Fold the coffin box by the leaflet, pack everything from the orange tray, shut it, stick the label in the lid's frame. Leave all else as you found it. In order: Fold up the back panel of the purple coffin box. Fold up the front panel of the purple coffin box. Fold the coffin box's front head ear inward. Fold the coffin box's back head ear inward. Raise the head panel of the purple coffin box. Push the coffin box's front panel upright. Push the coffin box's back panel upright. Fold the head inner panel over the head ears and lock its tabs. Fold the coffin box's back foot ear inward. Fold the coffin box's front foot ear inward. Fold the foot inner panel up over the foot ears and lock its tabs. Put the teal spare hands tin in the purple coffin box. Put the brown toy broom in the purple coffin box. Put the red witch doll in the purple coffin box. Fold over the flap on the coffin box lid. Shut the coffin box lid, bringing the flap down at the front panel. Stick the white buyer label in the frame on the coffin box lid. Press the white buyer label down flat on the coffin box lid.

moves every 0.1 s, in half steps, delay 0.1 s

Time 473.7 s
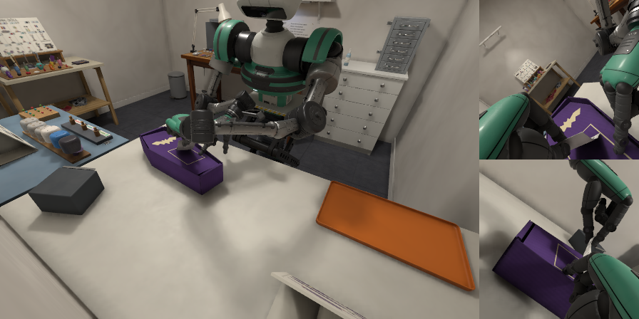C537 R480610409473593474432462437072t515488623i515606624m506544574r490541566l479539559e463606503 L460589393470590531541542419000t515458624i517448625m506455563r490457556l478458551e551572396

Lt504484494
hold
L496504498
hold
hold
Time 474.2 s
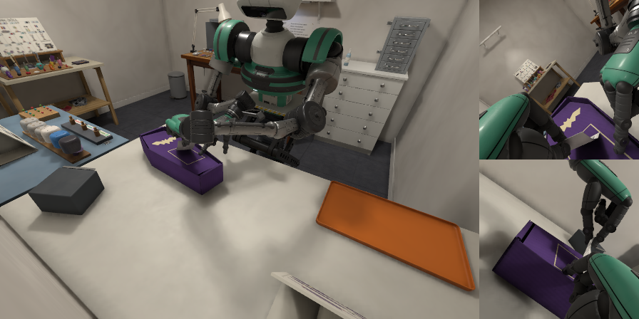C537 R480610409473593474432462437072t515488623i515606624m506544574r490541566l479539559e463606503 L460590393470590531541542419000t515458624i517449625m506455563r490457556l478458551e551572397

hold
L499496498504500502500
L500492497511500504500
L500490497513502508500
L498490497513502508500
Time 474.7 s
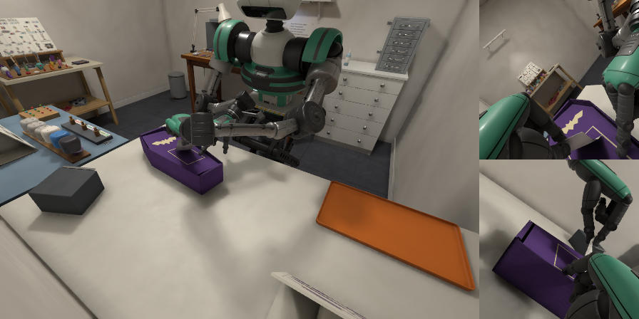C537 R480610409473593474432462437072t515488623i515605624m506544574r490541566l479539559e463606503 L460588393467587536540548421000t515458624i517449625m506455563r490457556l478458551e551572397

L498488497512502506500
L499488498512502506500
L499488498512502506500
L499490498511500504500
L499494498507500502500
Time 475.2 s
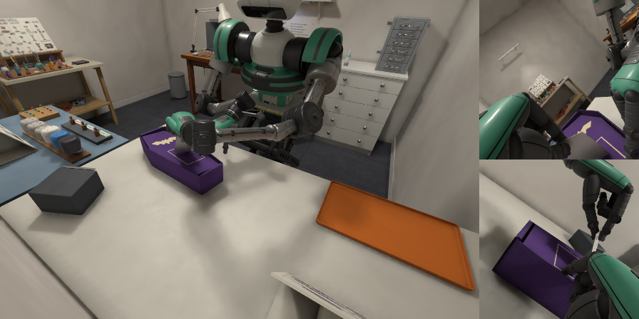C537 R480610409473593474432462437072t515488623i515605624m506544574r490541566l479539559e463606503 L460585393463581545536557426000t515458624i517449625m506455563r490457556l478458551e549572398

hold
hold
hold
hold
L498500497
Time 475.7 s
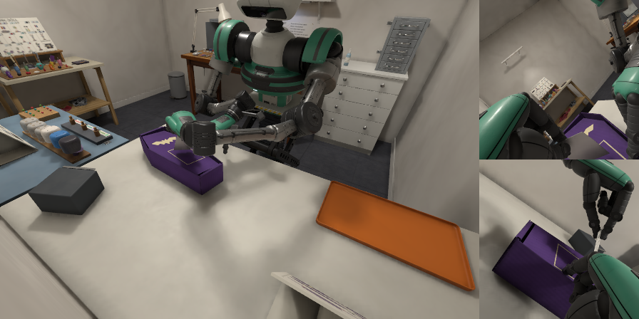C537 R480610409473593474432462437072t515488623i515605624m506544574r490541566l479539559e463606503 L460585393463581546535558427000t515458624i517449625m506455563r490457556l478458551e549572398

hold
hold
hold
R498514501 L500502500506490501500
R500512500 L500504503510482500500
R499510498 L502508503513476500500
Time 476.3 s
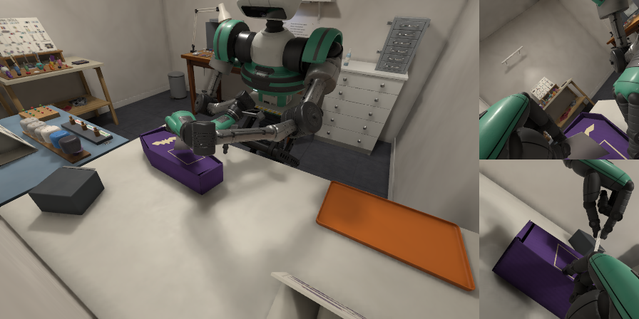C537 R480610409473593474432463436072t515488623i515605624m506544574r490541566l479539559e463606502 L460585393461580546538560430000t515458624i517449625m506455563r490457556l478458551e552575398

R500508500i499487503 L501506504513476500500
R500504500i500488503 L501506504514476502500
R503502500 L501506504514476502500
R503500500i500492502 L503506508512476503500e546534511
R504496502i500494502 L504506509511476504500
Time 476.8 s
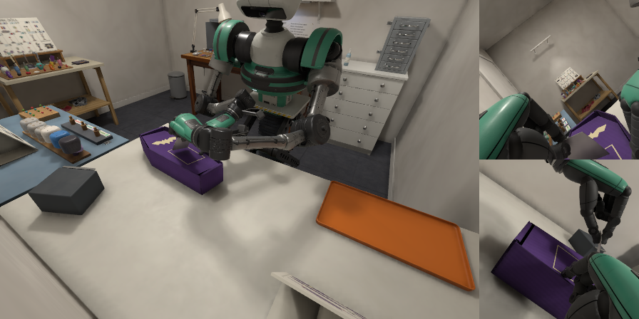C537 R480609409474593475432464436069t515488623i515599626m506544574r490541566l479539559e463605501 L459586394450573545552568448000t515458624i517449625m506455563r490457556l478458551e562585400

R504492502i500496501 L506508511508476507500
R503490500i501500500 L506510511508478507500
R502490499i501502499 L503506508505486506500
R500494500i500507498
Ri500508498
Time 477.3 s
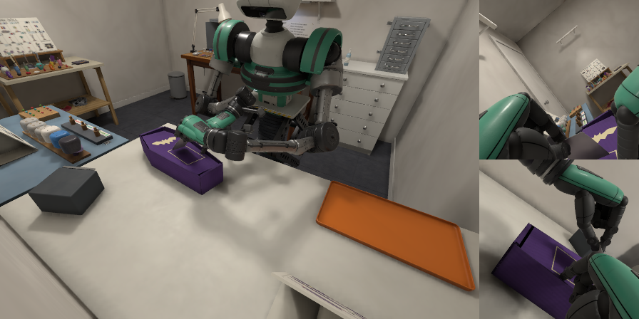C537 R481607409475594477431466436068t515488623i515597626m506544574r490541566l479539559e464605500 L460587396440569541555573459000t515458624i517449625m506455563r490457556l478458551e570591404

Ri500507498
hold
hold
hold
L501500502
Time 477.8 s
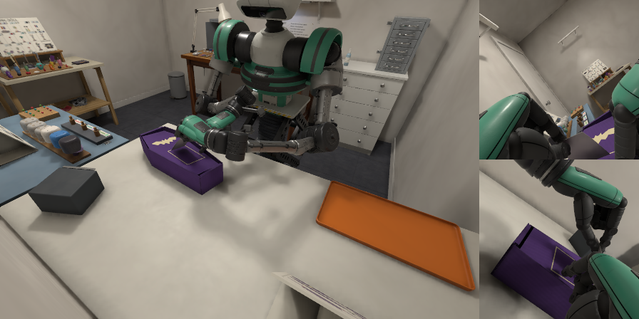C537 R481607409475594477431466436071t515488623i515603625m506544574r490541566l479539559e464605500 L460588396440569541555573459000t515458624i517449625m506455563r490457556l478458551e570591404

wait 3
R500496507
R499492516
R497490520
R494490522
R488492521 L500502500
